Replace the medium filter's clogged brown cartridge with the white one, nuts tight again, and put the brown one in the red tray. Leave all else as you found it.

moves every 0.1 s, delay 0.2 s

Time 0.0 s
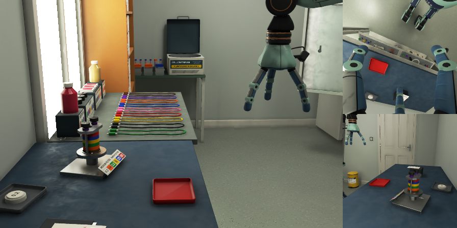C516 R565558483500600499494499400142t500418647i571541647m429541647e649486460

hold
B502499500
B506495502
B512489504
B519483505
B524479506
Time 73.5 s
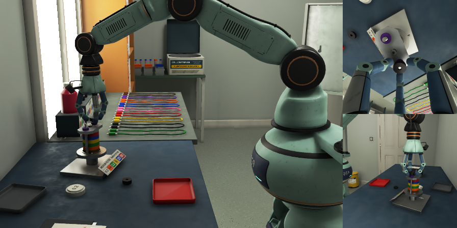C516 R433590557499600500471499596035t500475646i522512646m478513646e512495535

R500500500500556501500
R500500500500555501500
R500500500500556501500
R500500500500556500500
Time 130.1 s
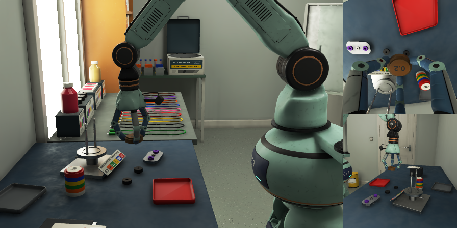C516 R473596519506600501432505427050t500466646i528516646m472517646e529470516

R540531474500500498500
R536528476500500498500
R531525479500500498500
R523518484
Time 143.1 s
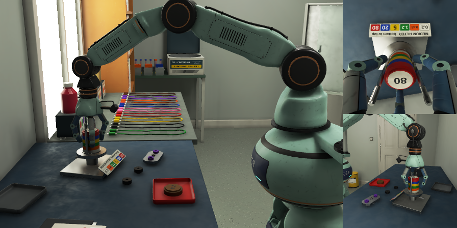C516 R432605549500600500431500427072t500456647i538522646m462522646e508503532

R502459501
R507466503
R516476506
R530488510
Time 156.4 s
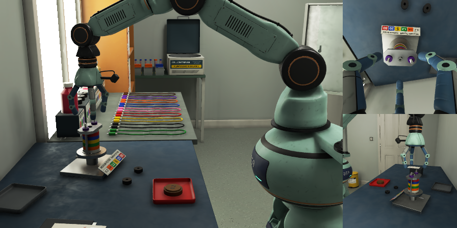C516 R433582548500600500437500422087t500449646i545526647m455526647e514490530

R549516488500481500500t500511500i490494500m511494500
R545525489500481499500t500512500i496497500m505498500
R538535490500481499500t500512500i495497500m505498500
R531542491500481499500t500501499i497498499m503498499
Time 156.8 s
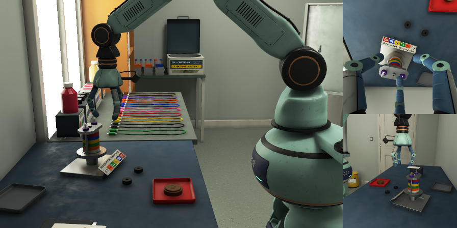C516 R451583543499600500458499409067t500454647i534520647m467519647e525475527

R527547493500481499500t500504499i490494498m509494498
R522547494500482499500i497498499m503498499
R518544495500483500500t500509499i492496498m507496498
R514539496500485500500t500502501i503502501m496502501
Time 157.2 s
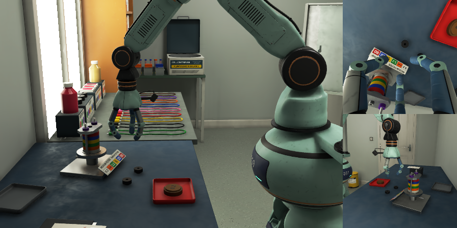C516 R466601539500600500487500401052t500463646i529516646m473516646e525475526

R508529498500490500500
R503521499500495500500
R501511500500498500500
R500506500
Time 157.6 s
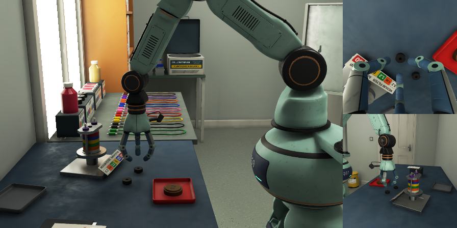C516 R472618537500600500508500400046t500468646i526515646m474515646e519482527

hold
R500501500
hold
hold
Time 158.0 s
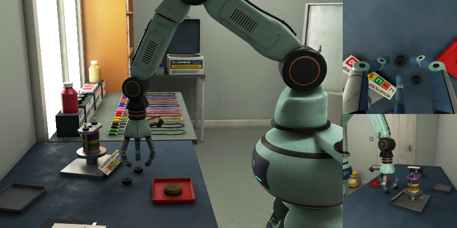C516 R472622537500600500510500401050t500467647i528516646m472516646e517484527

R500503500t500505500i496498500m504498500
R500506500
R499511499t500505500i496498500m504498500
R499515499t500505500i496498500m504498500
R500513499t500505500i496498500m504498500
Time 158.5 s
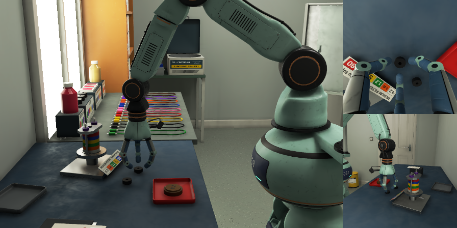C516 R472624537500600500510500401042t500471647i525515646m475515646e517485527

R500508500t500505500i496498500m504498500
Rt500505500i496498500m504498500
Rt500505500i496498500m504498500
R500500500t500505500i496498500m504498500
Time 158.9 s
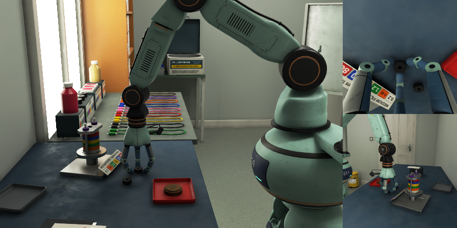C516 R472628537500600500510500401032t500477647i521513646m479512646e514489528

Rt500505500i496497500m504498500
Rt500501500i499499500m501499500
R500499500t500505497i493495497m507496497
R500495500t500510495i487492493m513492493
R500488500500499500500t500514493i483490491m516490491
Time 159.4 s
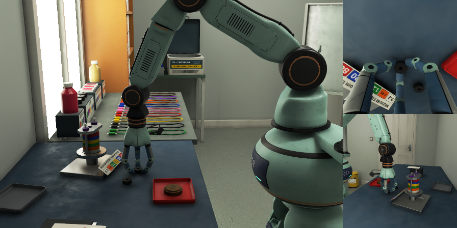C516 R472628537500600500510500401026t500481647i519511647m481511647e514489528

R498476501500496500500t500513494m515491492
R494464503500491500500m515492492
R489458506500487500500
R484455508500485500500
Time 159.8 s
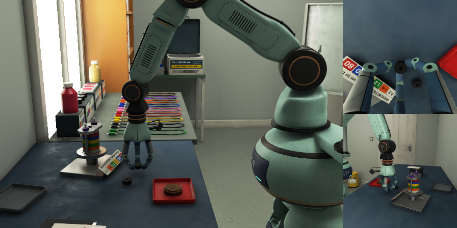C516 R472623537500600500513500401023t500482646i518511646m483509646e517485527

R482454508500484500500
R481454509500483500500
R478454511500483499500
R476458512501484499500
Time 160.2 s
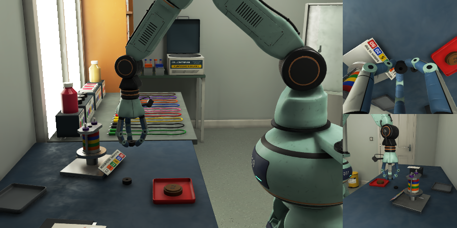C516 R466603540499600500534500406023t500483646i518511646m483510646e524476527

R470464514501483500500
R465470517500483500500
R460478519500484500500
R458486520500485500500i484490491m515493492
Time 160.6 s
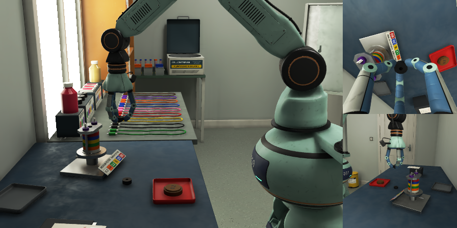C516 R455584546500600501557501418023t500483646i518511646m483510646e526474528

R463496518500486500500
R472504514500489500500
R484510508500493501500
R493512503500495501500
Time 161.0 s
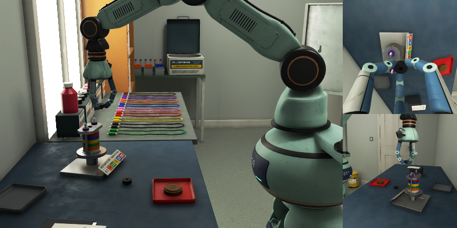C516 R439577554501600500573500432023t500483646i518511646m483510646e517486533

R498509500
R499505500
R500502500
hold
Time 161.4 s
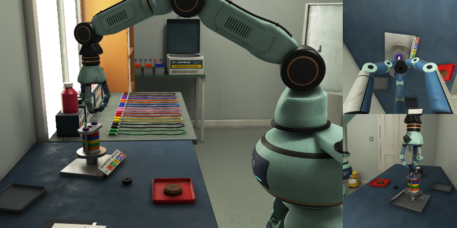C516 R433582557501600500580499440023t500483646i518511646m483510646e513493534

hold
R499505500
R498509501i484490491m515494493
R498511501
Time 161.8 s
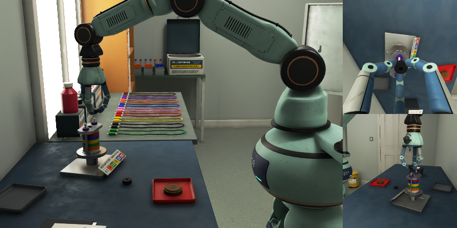C516 R433583557500600500580500440023t500483646i518511646m483510646e513493534

R498510501
R499506500
R500502500
R500501500
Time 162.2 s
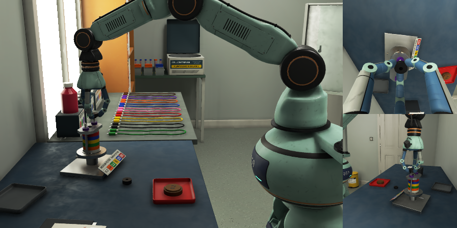C516 R433587557500600500580500440023t500483646i518510646m483510646e512495535

hold
hold
hold
R500502500
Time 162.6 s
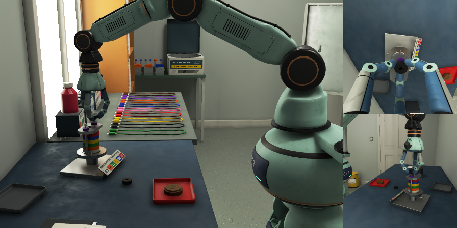C516 R432588557500600500580500440023t500483646i518510646m483510646e512496535

R500505500500504501500
R500504500500525501500
R501501501500547500500
R501500501500556500500
R501500500500557500500
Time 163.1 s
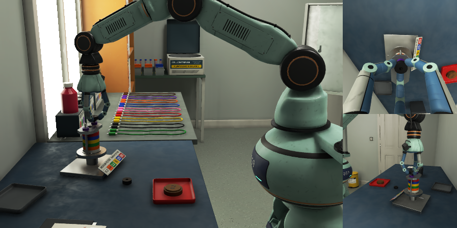C516 R432589557499600500569501428023t500483646i518510646m484511646e512496535

R502500500500559500500
R502500500500559501500
R501500500500558501500t500512495i482492491m514492493
R501500499500559500500
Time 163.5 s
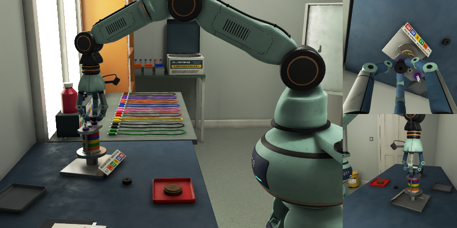C516 R433589557500600500489500401023t500482646i518510646m484511646e512496535

R501500499500559500500
R501500499500560501500
R501500498500559501500
R500500498500558500500
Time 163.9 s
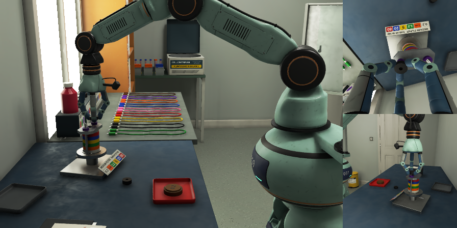C516 R433589557500600500423500436023t500483646i518511646m483510646e512495535

R500500498500559500500
R500500498500559501500
R499500499500559501500
R499500499500559501500
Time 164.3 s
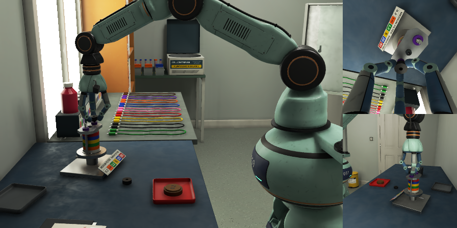C516 R434589557500600500405500530023t500483646i517511646m483510646e512495534

R499500499500559501500
R499500499500558501500
R499500499500559500500
R499500500500558500500
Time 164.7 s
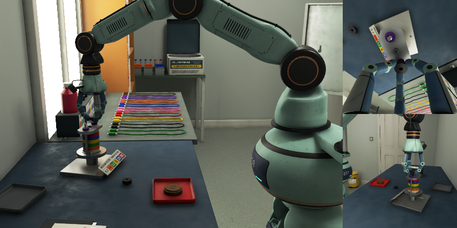C516 R433589556500600500463499593023t500483646i517511646m483510646e512495534

R498500500500559501500
R499500500500556501500
R499500500500547501500
R499500500500536500500
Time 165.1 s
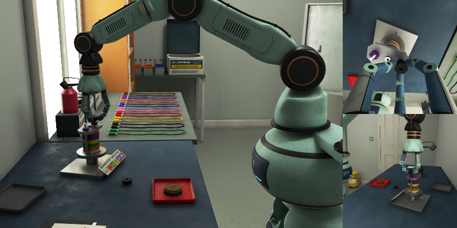C516 R433589556500600500549500587023t500483646i518511646m483511646e512495534

R500500500500520500500
hold
R500500500500501500500
hold
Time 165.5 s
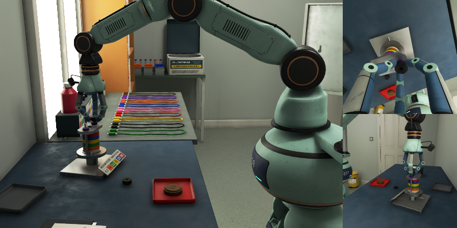C516 R433589556500600500587500550023t500483646i518511646m483511646e512496534

Rt500508496i487492493m512494494
R500500500500499500500t500503499i496497498m504498498
R500500500500498500500t500499500i501501500m499501500
R500500500500497500500t500497500i502502500m497502500
R500500500500495500500t500495500i504502500m496502500
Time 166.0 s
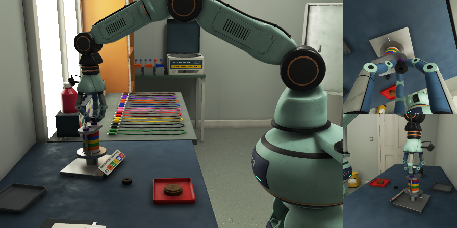C516 R433589556500600500587500549023t500483646i518511646m483511646e512496534

R500500500500487500500t500492500i505502500m495503500
R500500500500477500500t500494500i504501500m497501500
R500500500500462500500i501500500
R500500500500449500500i499499500
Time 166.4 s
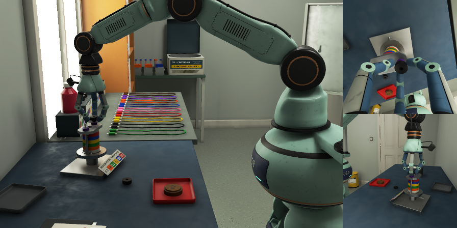C516 R433589556500600500581500559033t500477647i522514646m479513646e512496534

R501499501500444499500
R501499501500442499500
R500500501500442500500
R500500500500443500500
